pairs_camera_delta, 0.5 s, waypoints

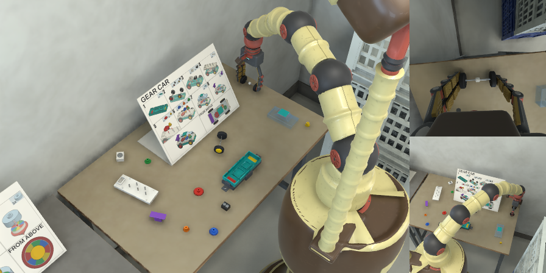R 199 -239 2092, 1 66 75, 72 52 -47, 89. Base. Camera 1446, -1 -66 -75

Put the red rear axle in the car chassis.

position x=+0 y=-13 z=-22 grip=-11 | base forward=+0 left=+0 turn_left=+0.0
